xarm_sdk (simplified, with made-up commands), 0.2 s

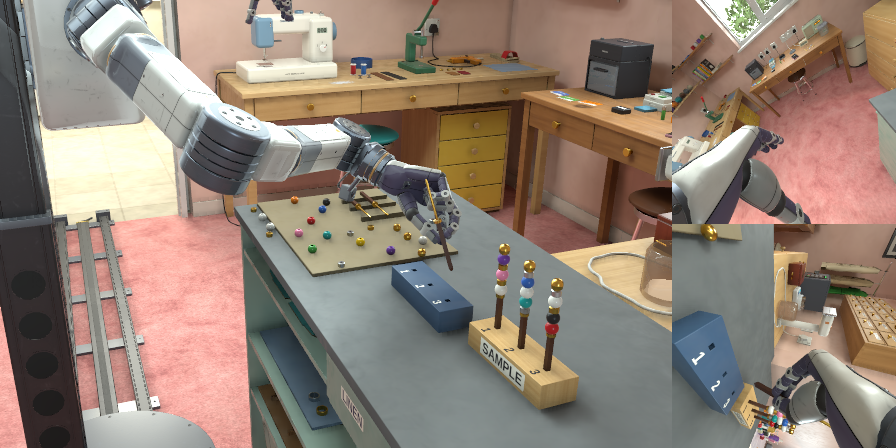R 525 -487 135, 0 -84 -54, 100 -1 0, 0, tips 16 39 124, 24 50 125, 7 55 125, -10 42 59, -22 40 55. L 500 375 385, 0 0 -100, -96 -29 0, 96, tips 15 12 123, 21 -106 124, 4 -106 125, -13 -107 122, -28 -104 102. Base. Camera -22 -1452 591, 33 87 -37, 93 -36 0
right.set_servo_cartesian([524.9, -487.4, 134.7, 179.9, 57.2, 89.5])
right.set_gripper_position(0)
right.move_thumb(16.2, 38.7, 124.2)
right.move_index(23.6, 50.0, 125.2)
right.move_middle(6.7, 54.9, 125.0)
right.move_ring(-9.8, 41.7, 59.5)
right.move_little(-21.6, 40.1, 54.6)
left.set_servo_cartesian([499.9, 374.7, 384.9, 179.9, -0.1, -73.3])
left.set_gripper_position(850)
left.move_thumb(15.0, 12.0, 123.1)
left.move_index(21.1, -105.7, 124.2)
left.move_middle(4.0, -106.2, 125.3)
left.move_ring(-12.6, -106.9, 121.5)
left.move_little(-28.2, -104.4, 102.2)
base.move(0.0, 0.0, 0.0)

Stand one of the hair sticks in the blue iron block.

right.set_servo_cartesian([517.3, -520.9, 130.6, 179.3, 63.0, 89.0])
right.move_thumb(15.6, 42.9, 122.9)
right.move_index(23.3, 49.0, 124.8)
right.move_middle(6.2, 52.5, 123.9)
right.move_ring(-9.9, 41.4, 59.6)
right.move_little(-21.2, 39.6, 54.9)
left.set_servo_cartesian([500.1, 374.8, 384.9, 179.9, 0.0, -73.3])
base.move(0.0, 0.1, 0.0)
